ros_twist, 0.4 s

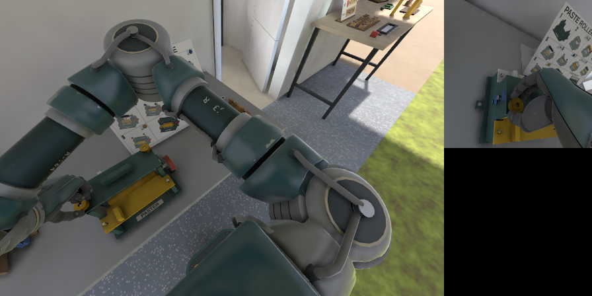R 392 160 156, 0 1 -100, 92 -38 -1, 20, tips 15 30 124, 24 63 124, 6 65 124, -10 41 58, -21 41 52. Base. Head -39 57. Camera 106 -44 547, 43 -35 -84, -63 -77 0

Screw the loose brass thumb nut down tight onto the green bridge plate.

twist: {linear: {x: 0.001, y: 0.000, z: -0.001}, angular: {x: 0.00, y: 0.01, z: -2.02}}
gripper: {position: 0.005}
thumb: {thumb_x: 0.000, thumb_y: 0.000, thumb_z: 0.000}
index: {index_x: 0.000, index_y: 0.000, index_z: 0.000}
middle: {middle_x: 0.000, middle_y: 0.000, middle_z: 0.000}
ring: {ring_x: -0.002, ring_y: 0.002, ring_z: -0.001}
little: {little_x: 0.000, little_y: 0.000, little_z: 0.000}
cmd_vel: {linear: {x: 0.000, y: 0.000}, angular: {z: 0.000}}
head: {pan: 0.00, tilt: 0.00}
